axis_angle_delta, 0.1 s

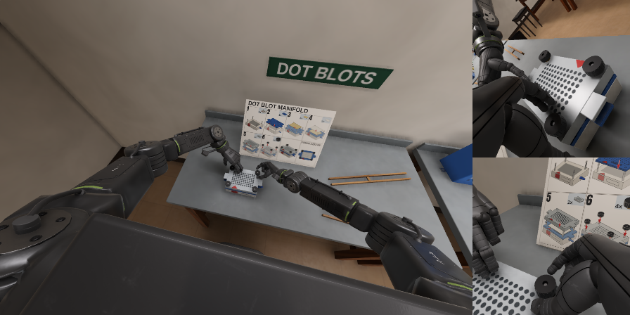R 495 -7 75, -12 70 -70, 99 17 0, 22, tips 12 15 105, 13 63 105, 5 36 62, -8 34 55, -18 32 50. L 495 121 71, 0 -4 -100, 36 93 -4, 66, tips 13 0 104, 20 -79 105, 6 -78 105, -8 -34 56, -18 -33 50. Base. Camera 118 17 748, 54 12 -83, 22 -98 0

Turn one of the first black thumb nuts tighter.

right position: 0.1 0.0 -0.1; rotation: -0.10 0.71 0.69 0.4; gripper: 2.2; thumb: 0.0 0.0 0.0; index: 0.0 0.1 0.0; middle: 0.0 0.0 0.0; ring: 0.0 0.0 0.0; little: 0.1 0.0 -0.1
left position: -0.2 0.1 -1.6; rotation: 1.00 -0.01 0.03 2.8; gripper: 7.1; index: 0.0 0.0 0.0; middle: -0.2 -1.0 0.2; ring: 0.0 0.0 -0.1; little: 0.0 0.0 -0.1
base: 0.0 0.0 0.0
